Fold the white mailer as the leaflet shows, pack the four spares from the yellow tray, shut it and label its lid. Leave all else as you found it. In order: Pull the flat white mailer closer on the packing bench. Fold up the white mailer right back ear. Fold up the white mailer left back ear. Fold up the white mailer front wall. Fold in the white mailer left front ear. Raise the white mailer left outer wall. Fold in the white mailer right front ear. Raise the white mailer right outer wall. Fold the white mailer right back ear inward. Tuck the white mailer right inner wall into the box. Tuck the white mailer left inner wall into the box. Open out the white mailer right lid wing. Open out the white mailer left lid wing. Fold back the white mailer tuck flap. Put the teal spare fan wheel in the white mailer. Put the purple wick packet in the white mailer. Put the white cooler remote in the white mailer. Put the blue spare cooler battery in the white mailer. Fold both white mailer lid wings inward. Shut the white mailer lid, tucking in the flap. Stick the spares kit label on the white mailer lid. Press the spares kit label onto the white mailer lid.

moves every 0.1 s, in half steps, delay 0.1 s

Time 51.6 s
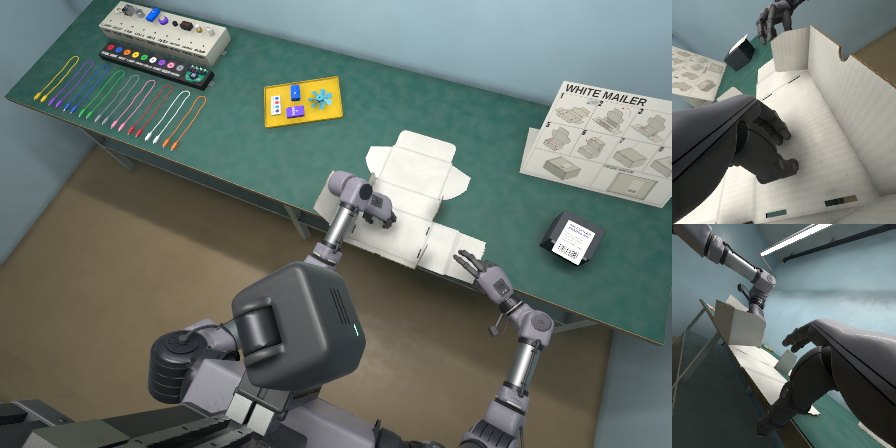C567 R569768319457565563463424553096t514484621i526605624m505607625r489540566l473537559e562740209 L507772362498600501403498524030t515476624i522431625m505431625r489460566l473463559e454729297

R494500499t502507503
R487476503t502508503
R479442510t502508503
R472420516t502511504 Li501489502
R463416520t502513505
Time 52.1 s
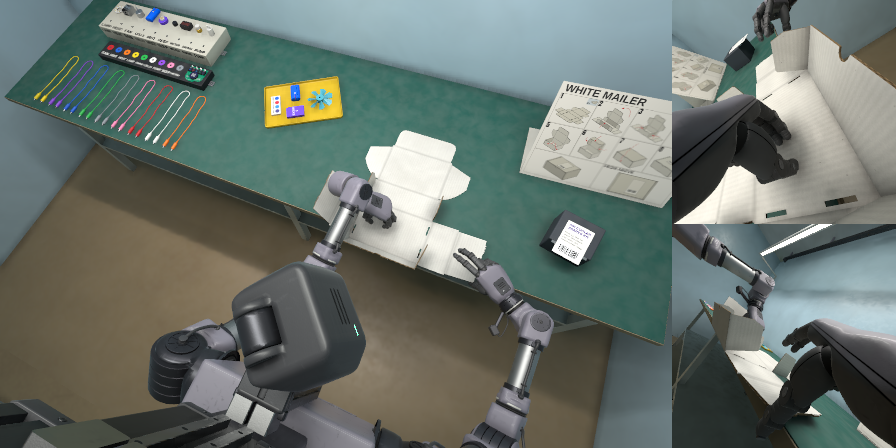C567 R568763320457565562463424554096t514482621i526605624m505607625r489540566l473537559e562739208 L507772362498600501403498524029t515476624i522432625m505431625r489460566l473463559e454729297

R456422523500500500500t501513504
R449426523t501511503 Li501488502
R443434526498500500500t500506502
R438442527494500499500t500503501
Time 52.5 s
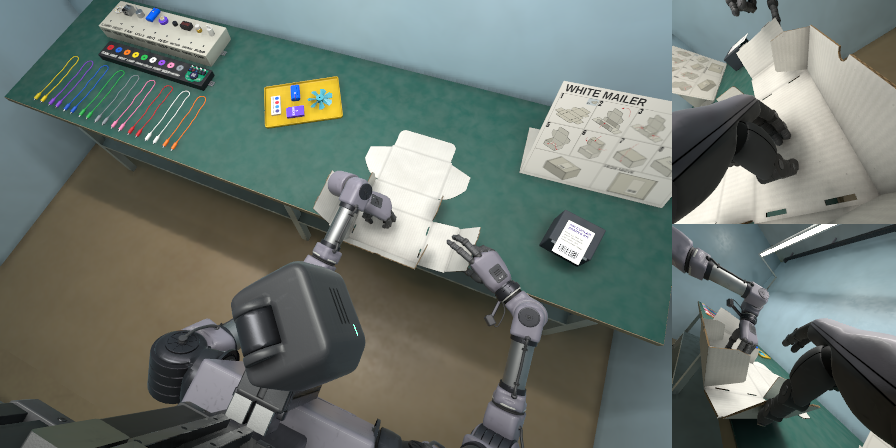C567 R560746325458566562462425554096t516493624i526605624m505607625r489540566l473537559e562740208 L507772362498600501403498524030t515476624i523430625m505431625r489460566l473463559e454729297

R431448531493500496500t500501501
R426458534493500494500t501500500
R424470536491500494500t500499500
R424480536491502494500t500498500
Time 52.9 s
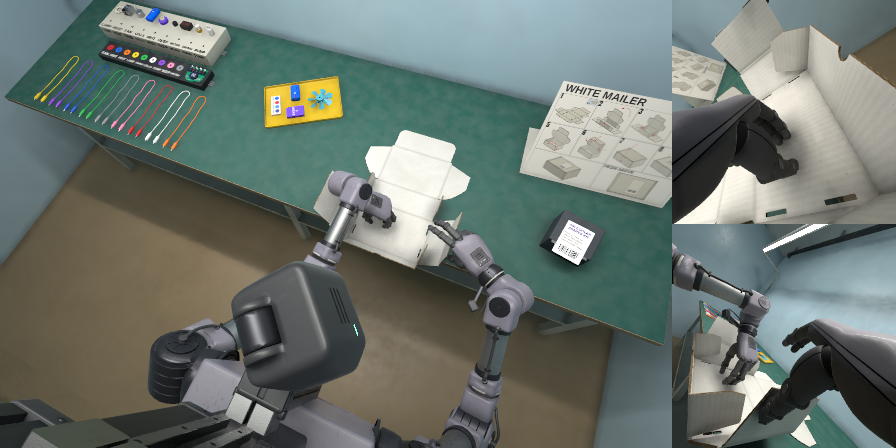C567 R547735331460570558460429558096t515493625i526605624m505607625r489540566l473537559e550746219 L507772362498600501403498524030t515476624i523430625m505431625r489460566l473463559e454729297

R419490539489502493500t500498499
R419504539487500493500t500498499
R426514534489496493500t500498499 Li501490503
R430524529491492494500t500498500
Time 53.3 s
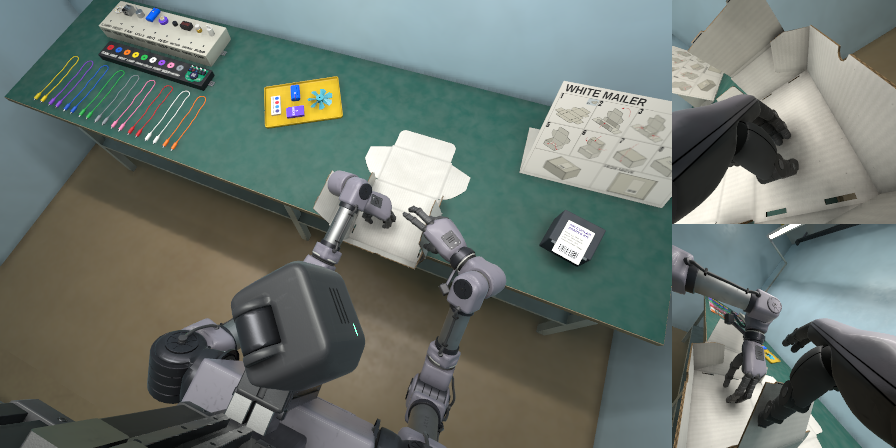C567 R531733340463577553457436563096t515490623i526605624m505607625r489540566l473537559e528749237 L507772362498600501403498524030t515476624i523430625m505431625r489460566l473463559e454729297

R442530520498482498500
R454532512505472503500t501498499 Li501490502
R498516491505480505500t501499499
R552494471502498502500
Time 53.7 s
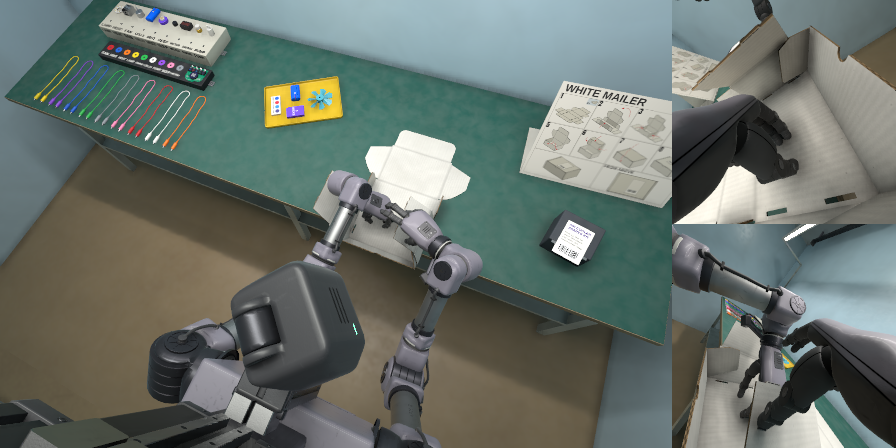C567 R518738345459578546448438559096t515488623i526605624m505607625r489540566l473537559e516747245 L507772362498600501403498524030t515476624i522430626m505431625r489460566l473463559e454729297

R588480455498510500500t500500499
R597476453497512497500t500501500 Li501491501
R595476454495510495500t500502501
R597476455492510492500t500501501
